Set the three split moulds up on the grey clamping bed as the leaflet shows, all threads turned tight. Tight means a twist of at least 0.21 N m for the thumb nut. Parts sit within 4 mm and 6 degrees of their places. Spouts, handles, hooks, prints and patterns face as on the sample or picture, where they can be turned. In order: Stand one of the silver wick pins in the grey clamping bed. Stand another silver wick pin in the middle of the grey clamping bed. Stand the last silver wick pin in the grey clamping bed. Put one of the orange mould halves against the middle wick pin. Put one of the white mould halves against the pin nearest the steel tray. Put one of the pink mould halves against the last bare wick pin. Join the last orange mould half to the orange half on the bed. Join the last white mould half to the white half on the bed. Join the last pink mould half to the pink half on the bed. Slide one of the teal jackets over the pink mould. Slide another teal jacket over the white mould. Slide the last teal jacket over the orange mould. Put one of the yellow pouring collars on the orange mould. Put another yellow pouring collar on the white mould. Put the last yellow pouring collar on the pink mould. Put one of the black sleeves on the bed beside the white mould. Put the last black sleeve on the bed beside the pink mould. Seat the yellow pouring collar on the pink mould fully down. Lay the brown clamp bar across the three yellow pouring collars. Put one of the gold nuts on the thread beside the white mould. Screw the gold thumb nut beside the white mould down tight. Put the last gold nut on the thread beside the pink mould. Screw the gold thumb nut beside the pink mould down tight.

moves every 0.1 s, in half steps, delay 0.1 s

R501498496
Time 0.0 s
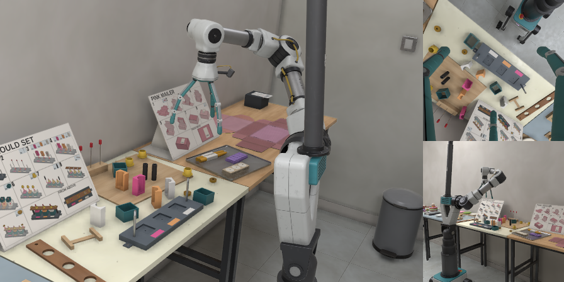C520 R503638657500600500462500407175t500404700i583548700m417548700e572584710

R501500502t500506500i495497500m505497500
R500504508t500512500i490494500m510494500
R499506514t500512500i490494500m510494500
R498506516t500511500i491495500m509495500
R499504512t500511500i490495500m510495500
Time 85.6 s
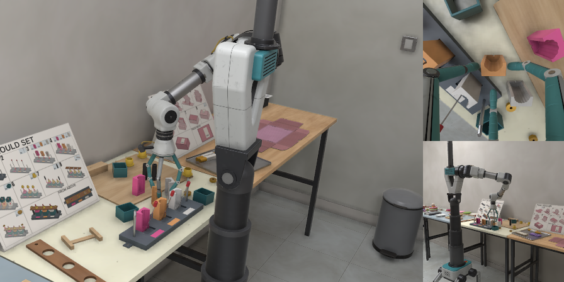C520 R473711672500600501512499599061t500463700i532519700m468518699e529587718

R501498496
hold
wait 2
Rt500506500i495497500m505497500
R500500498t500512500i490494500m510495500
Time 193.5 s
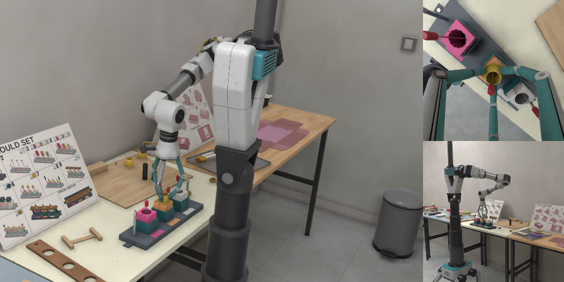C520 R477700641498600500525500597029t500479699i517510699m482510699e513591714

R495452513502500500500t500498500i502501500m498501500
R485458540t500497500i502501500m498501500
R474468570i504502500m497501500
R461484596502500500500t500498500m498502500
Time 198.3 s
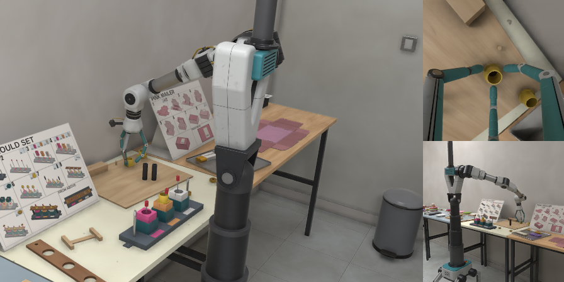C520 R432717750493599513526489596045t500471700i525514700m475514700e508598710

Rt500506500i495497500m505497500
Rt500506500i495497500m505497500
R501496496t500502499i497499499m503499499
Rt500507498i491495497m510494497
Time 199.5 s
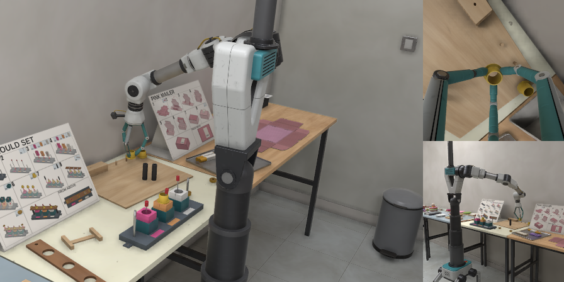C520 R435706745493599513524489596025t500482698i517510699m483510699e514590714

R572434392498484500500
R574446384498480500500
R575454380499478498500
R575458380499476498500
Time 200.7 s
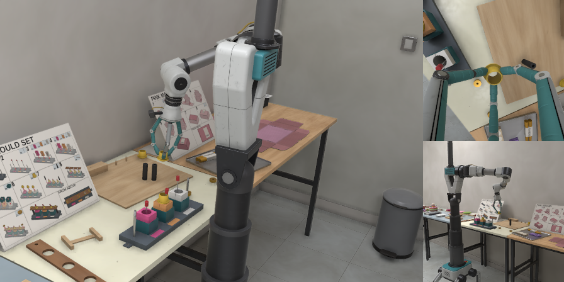C520 R473682687488599509486490598025t500482698i517510699m484510699e551574721

R571480387500482500500
R562494401500486500500
R546512426500490500500
R527522455
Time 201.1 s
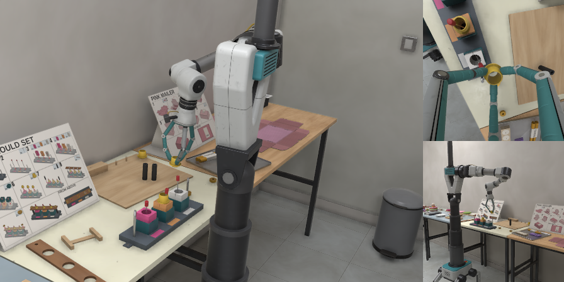C520 R485679669487599508476489596025t500482698i517510699m484510699e553574721

R514520476499498498500
hold
hold
Ri475484489m526484488
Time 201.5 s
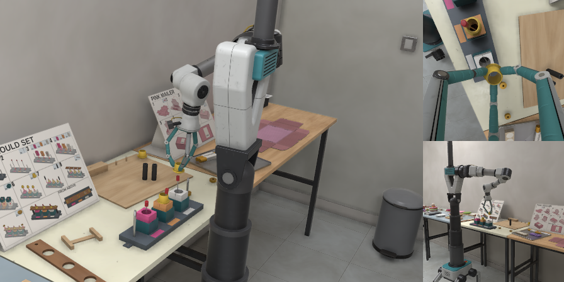C520 R487682665488599507474490596025t500482698i517510699m484510699e551576721

hold
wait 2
R500498498
R500500498
hold
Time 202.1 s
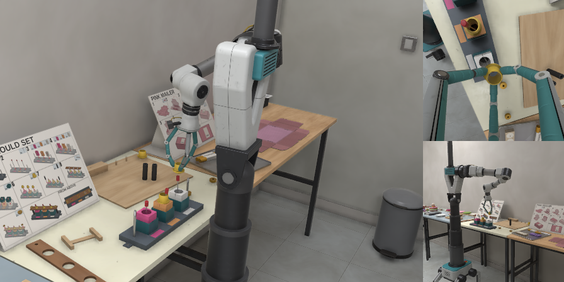C520 R487682665488599507474490596025t500482698i517510699m484510699e551576721

hold
hold
R499512496
R499528494500500498500e484504500
R500542490i474485489m525483488
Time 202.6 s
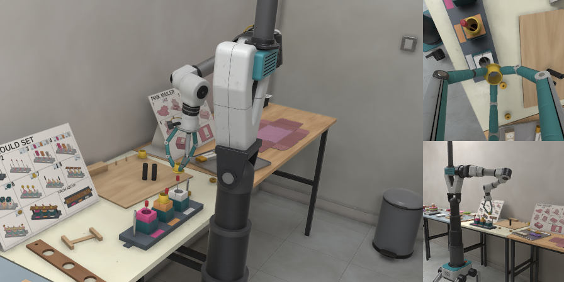C520 R487683666488599507474490596025t500482698i517510699m484510699e551576721

R503548486
R506550483500500498500
R509548479
R508544481
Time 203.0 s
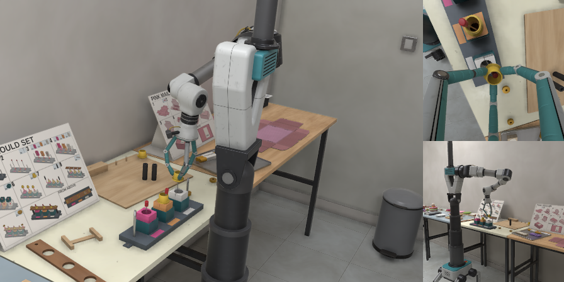C520 R487691664489599507474491596025t500482698i517510699m484509699e544579721

R505540487
R504534491
R503528495
hold
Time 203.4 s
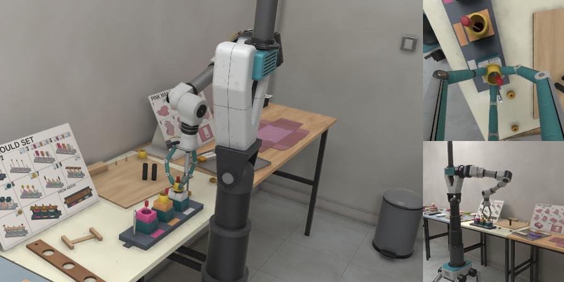C520 R488699662490599507474491596025t500482698i517510699m484509699e540583720

hold
R501500496
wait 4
Rt500509497i487492495m513492495
R501496496t500499500i500500501m500500501
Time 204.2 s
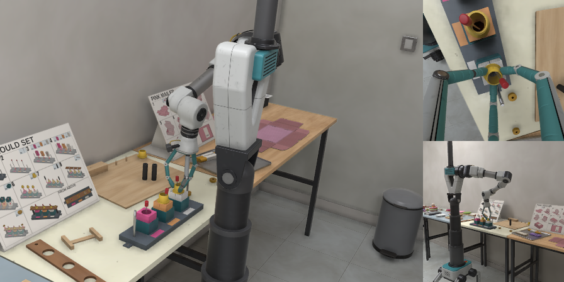C520 R488701662490599507474491596025t500482698i517510699m484509699e539584720

R501484496i501500500m499500500
R500466498t500499500i501501500m499501500
R500442500t500499500i501501499m499501499
R498424508t500498500i502501500m498501500
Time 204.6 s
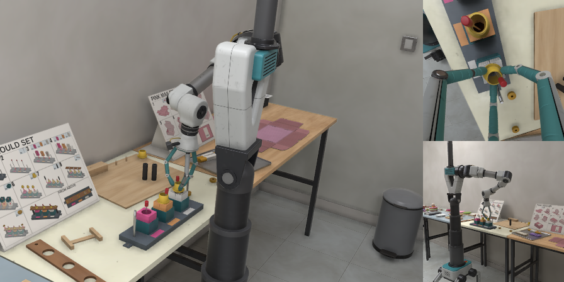C520 R488698662490599507474491596030t500479699i519511699m481511699e540583720

R491420522500504500500t500491500i507504500m493504500
R482426543502506500500
R472446569501512502500t500494501
R462468592501514502500m498501500
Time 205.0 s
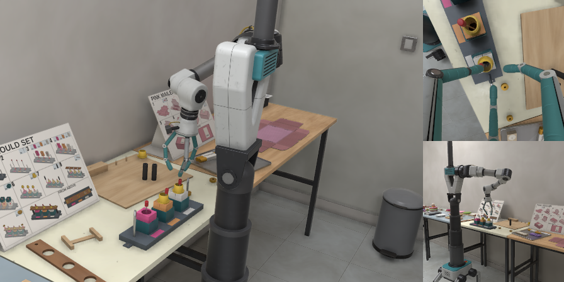C520 R486685667489599507476490597045t500471699i525515699m475514699e548578721

R456492609503520503500
R452510616503522503500e523490497
R452524618503524503500e510492500
R452530618503526505500
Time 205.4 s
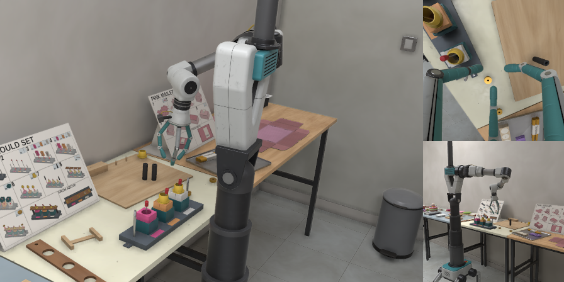C520 R478684686489599510488489599047t500470700i526515699m474515699e555575721

R454532617505526505500t500499500
R454532617505528505500
R454532617505528505500
R452532618504528507500
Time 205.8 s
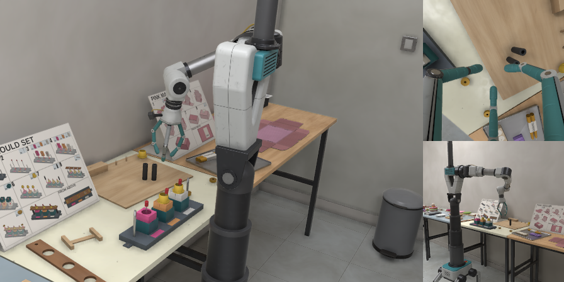C520 R470690707489598513504487599047t500470700i526515699m474515699e553575721

R452532616504528507500
R452530618504528507500
R452530616504528507500
R454530617504528507500e449518498
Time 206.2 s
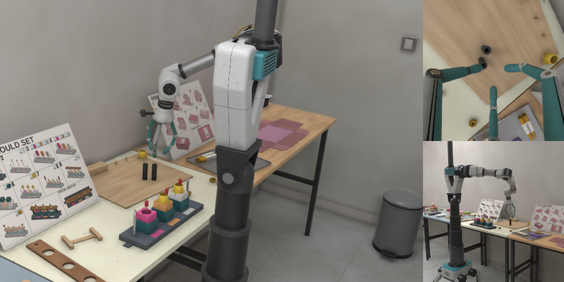C520 R462696728488598517521486597047t500469700i526515699m474515699e547577721

R454530617506526508500e441520497
R452530616506526508500
R452532616504524507500
R452530616504522509500
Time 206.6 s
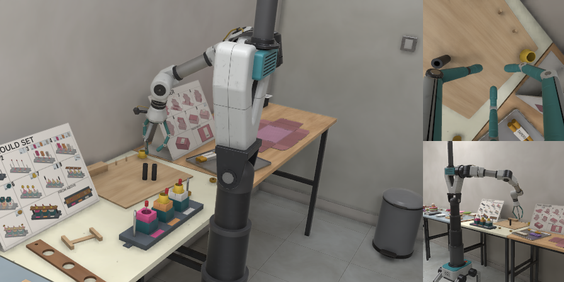C520 R453702749487597521537485592047t500469700i526515699m474515699e537580720

R457530613504520507500
R460526604504516507500
R469520581503512505500
R477512556503508505500
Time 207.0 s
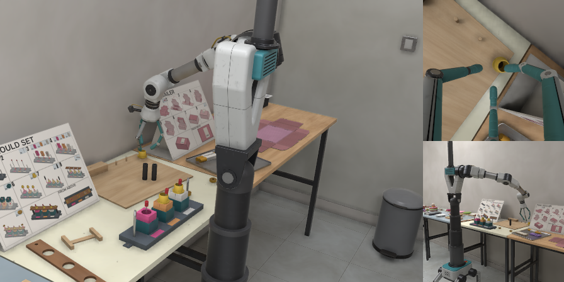C520 R445707769487596523548486587047t500469700i526515699m474515699e525588717

R489504528
hold
hold
hold
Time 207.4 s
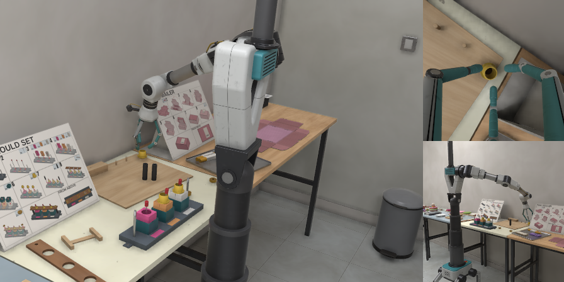C520 R443709774486596524550486585047t500469700i526515699m474515699e519593715

R501496496
hold
R503502497
R503514497500502500500
R505524497
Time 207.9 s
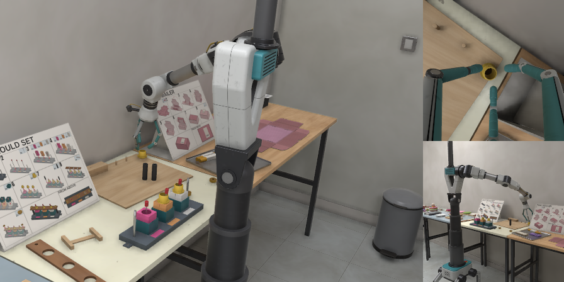C520 R443709775486596525550486585047t500469700i526515699m474515699e519593715

R501532496
R501530496500500500500
R501526494
R503516495
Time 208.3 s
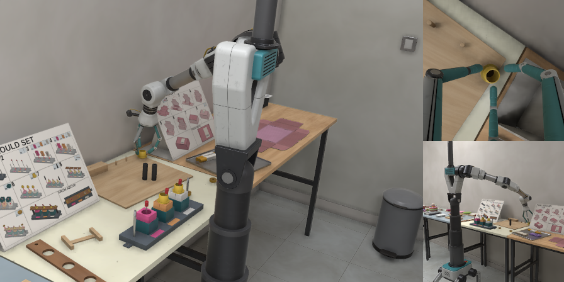C520 R443715775486596524551486585047t500469700i526515699m474515699e517597713

hold
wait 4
R503494495
R503492495
R503492495
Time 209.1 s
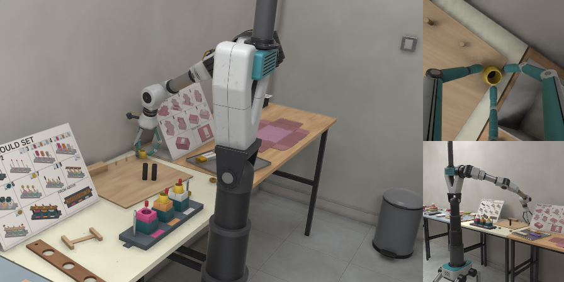C520 R443717775486596524551486585047t500469700i526515699m474515699e516599712

hold
hold
R501496494t500503500i498499500m501499500
Rt500508500i494496500m506496500
Rt500512500i490494500m510494500
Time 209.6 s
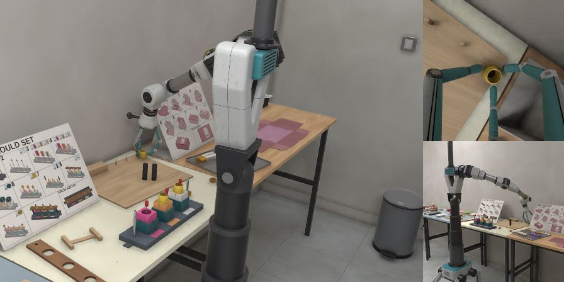C520 R443717775486596524551486585045t500471700i525515699m475514699e516599712

Rt500503499i497498499m503498499
Rt500509497i488493496m512494496
Rt500505498i494497498m506497498
Rt500513497i485491496m515492496
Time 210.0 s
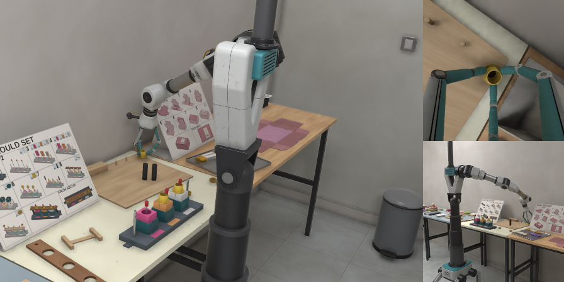C520 R443717774486596524551486585028t500479698i517510698m482510698e516599712

R503492495t500520494i477487491m523487491
R503476495t500520494i475485490m525485490
R504454491m525485490
R504432472500502500500
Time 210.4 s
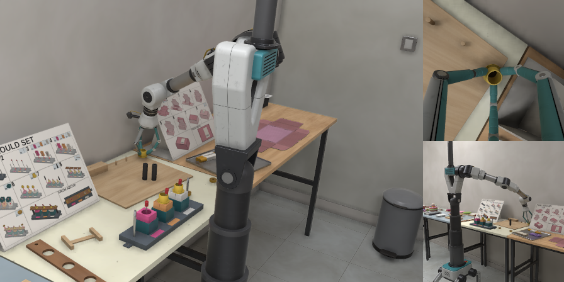C520 R443716774486596524551486585026t500482698i516510698m483510698e517599713

R508422446
R512424414498506500500
R516434389499508498500
R518448371499510498500e542446516
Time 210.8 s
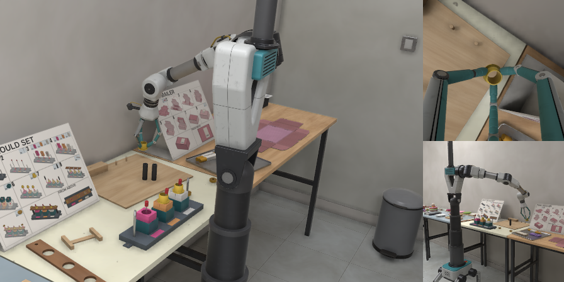C520 R444704765486596525553486584025t500482698i516510698m483510698e524588717

R518462362499510498500e528458511
R520470361498512500500
R518476359498512500500
R520476361498514500500
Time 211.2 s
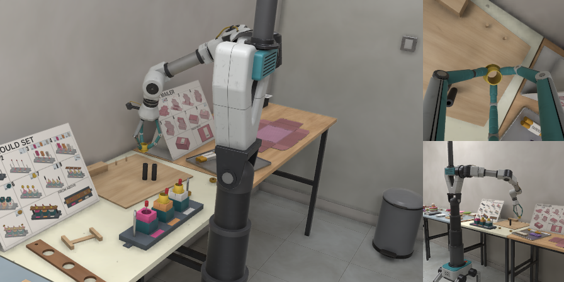C520 R447697743488596525558486581025t500482698i516510698m483510698e531579720

R518476359498514500500
R518478360499514498500
R518478360499514498500e476496497
R516478360499516498500e468494497
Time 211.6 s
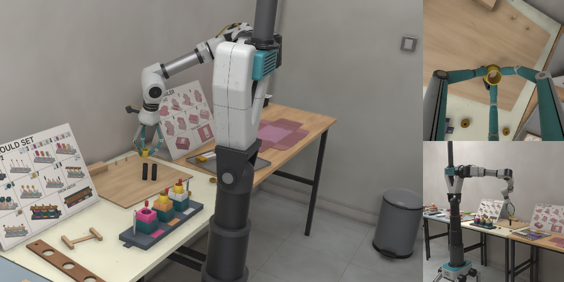C520 R451694719490596526564486576025t500482698i516510698m483510698e532577720

R516478360498516500500
R518478360500516500500
R520478359500516500500
R518476360500516498500
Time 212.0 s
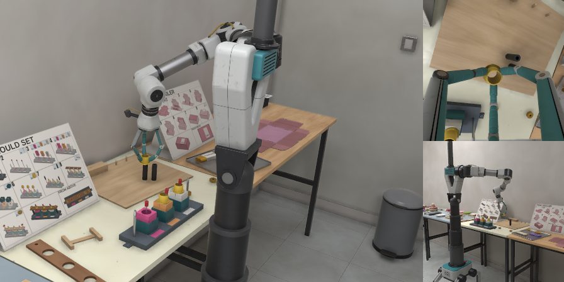C520 R454690695492596526571487570025t500482698i516510698m483510698e525577719

R518478360500516498500
R518478360500514500500e420512473
R518478360500514500500
R518478360500514500500
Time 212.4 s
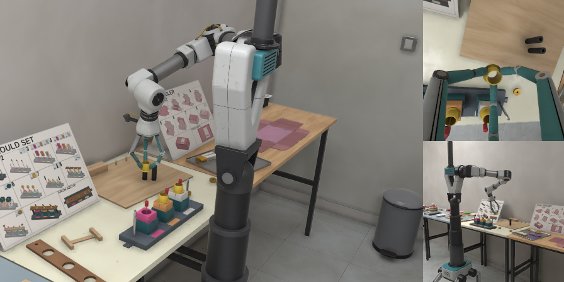C520 R457687672495596527577487563025t500482698i516510698m483510698e513579716

R518478360500514500500
R518478360500514500500
R518478360500514498500e400532434
R520480361500512498500e399530423
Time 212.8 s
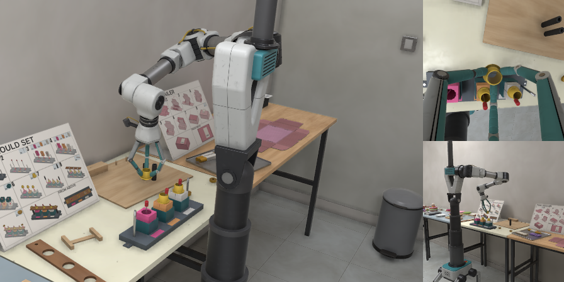C520 R461683648497596527582487556025t500482698i516510698m483510698e495584707

R518482360500512500500
R519486367500510500500
R516492378500508500500
R513502407500506500500
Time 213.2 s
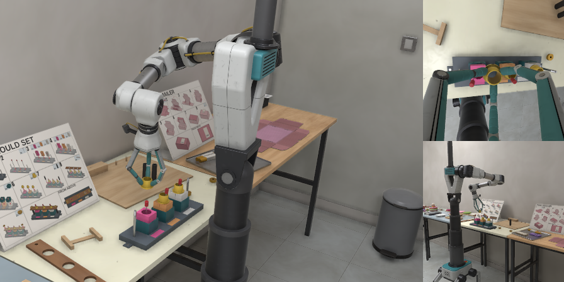C520 R464681625499596528585486550025t500482698i516510698m483510698e477590692

R509510436
R506508466
R503504486
hold
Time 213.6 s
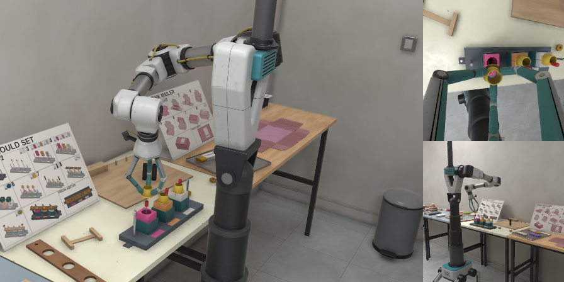C520 R465682614500596528586486549025t500482698i516510698m483510698e470595681

hold
hold
hold
R500502498
hold
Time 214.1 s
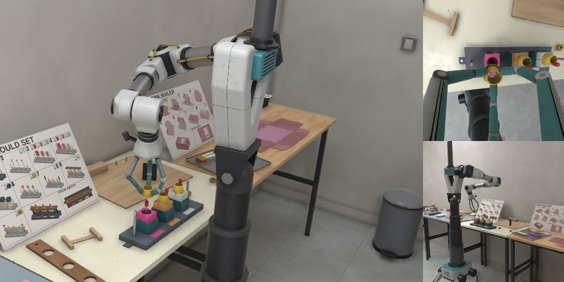C520 R465682614500596528586486549025t500482698i516510698m483510698e470595681

hold
Ri475486490m526485490
hold
hold
